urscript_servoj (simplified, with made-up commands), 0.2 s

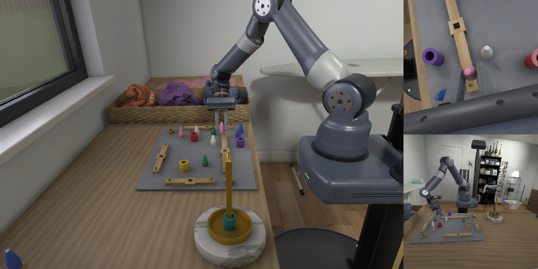R joints 43 53 79 26 75 34, 426 -216 64, 0 57 -82, 100 0 0, 21. Torso joints 479. Camera 422 775 524, 8 -89 -44, -100 -6 -5
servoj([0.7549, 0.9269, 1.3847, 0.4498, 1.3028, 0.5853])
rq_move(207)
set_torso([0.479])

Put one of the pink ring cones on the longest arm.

servoj([0.7631, 0.9312, 1.3806, 0.4460, 1.3052, 0.5796])
rq_move(232)
